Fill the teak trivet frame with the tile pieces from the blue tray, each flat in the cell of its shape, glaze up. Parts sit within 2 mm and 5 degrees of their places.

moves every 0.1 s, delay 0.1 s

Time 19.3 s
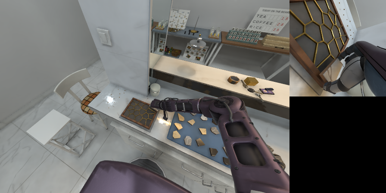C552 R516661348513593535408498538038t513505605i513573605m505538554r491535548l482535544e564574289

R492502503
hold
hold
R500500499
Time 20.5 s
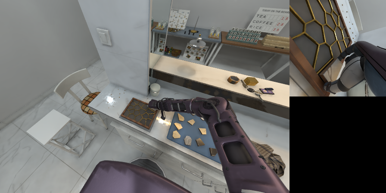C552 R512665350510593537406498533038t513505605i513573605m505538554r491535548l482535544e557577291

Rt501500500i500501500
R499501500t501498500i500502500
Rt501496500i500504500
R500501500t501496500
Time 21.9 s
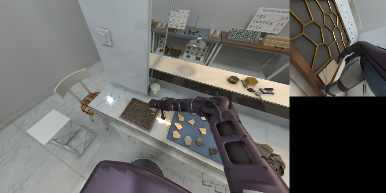C552 R513663350511593536406498534045t514500604i513578605m505537556r491535550l482534545e559575291

R527489476500511500500t499504500i500497500e543499480
R536493468500514500500i500496500e549504471
R543497462500517500500i500498500
R547499458500519500500t500503500i500496500
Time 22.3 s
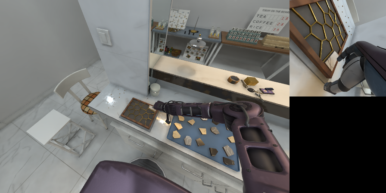C552 R524659340516593534412498547036t512506604i513572605m505537562r492534555l482533550e576574283

R549500457500519500500t500501500i500501500
R550501457500520500500
R549501457500520500500e533506447
R549501457500520500500
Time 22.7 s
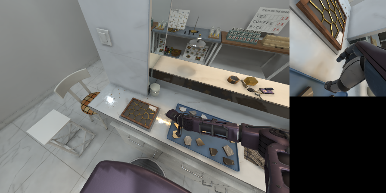C552 R544658323525592529428497569034t512507604i513571605m505537562r492534555l482533550e595580262

R549501458499519500500
R549503458499519500500
R550506457500520499500
R545510461500518499500e510498456
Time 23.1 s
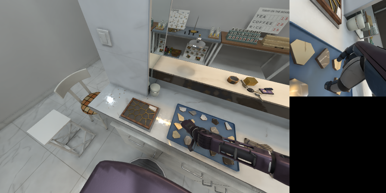C552 R562659308530593522447497585034t512507604i513571605m505537562r492534555l482533550e605581240

R538513468500515499500e505499467
R527514477500511500500e502501478
R518512484500508500500
R510508491
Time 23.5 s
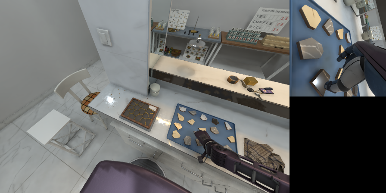C552 R581664292535593514470497595034t512507604i513572605m505537562r492534555l482533550e608580225

R503504497499502500500
R500501500
hold
hold
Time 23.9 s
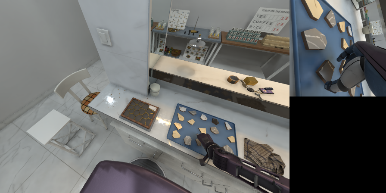C552 R584666290535593512474498597034t512507604i513572605m505537562r492534555l482533550e608581223

R499505501
R499510501
R499511500
R499509500500500499500t500505500i500495500
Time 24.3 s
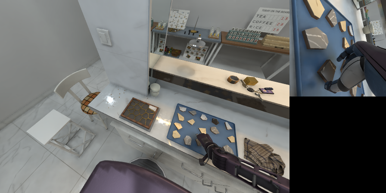C552 R584668290536593512474498597034t512507604i513572605m505537562r492534555l482533550e607582224

R499506500
R499504500i500495500
Rt500504500i500495500
Rt500504500i500495500
